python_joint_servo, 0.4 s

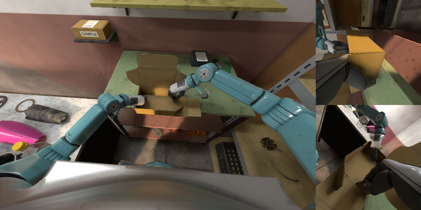R joints 65 31 -70 87 83 -59 -45, 507 -67 856, 10 0 -99, 3 100 0, 0, tips 17 38 124, 21 50 124, 7 51 125. L joints 17 29 -29 110 36 -48 -69, 513 141 824, 72 9 -68, -9 100 4, 5, tips 18 -36 124, 20 -56 124, 4 -57 125. Torso joints 298. Base. Head 4 57. Camera 141 5 1340, 54 4 -84, 7 -100 0
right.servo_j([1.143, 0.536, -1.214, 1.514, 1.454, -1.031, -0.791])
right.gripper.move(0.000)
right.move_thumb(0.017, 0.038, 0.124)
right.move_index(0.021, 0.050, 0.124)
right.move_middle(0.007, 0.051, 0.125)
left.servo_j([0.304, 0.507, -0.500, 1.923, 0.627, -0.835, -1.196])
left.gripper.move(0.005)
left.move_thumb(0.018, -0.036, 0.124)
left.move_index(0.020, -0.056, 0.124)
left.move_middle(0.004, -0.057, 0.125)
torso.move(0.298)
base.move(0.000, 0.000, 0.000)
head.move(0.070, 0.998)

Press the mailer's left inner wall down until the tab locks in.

right.servo_j([1.137, 0.529, -1.216, 1.500, 1.453, -1.026, -0.801])
right.move_thumb(0.021, 0.072, 0.105)
right.move_index(0.019, 0.029, 0.112)
right.move_middle(0.005, 0.040, 0.119)
left.servo_j([0.312, 0.498, -0.501, 1.906, 0.624, -0.838, -1.191])
left.gripper.move(0.000)
left.move_thumb(0.017, -0.048, 0.120)
left.move_index(0.020, -0.051, 0.122)
left.move_middle(0.004, -0.054, 0.124)
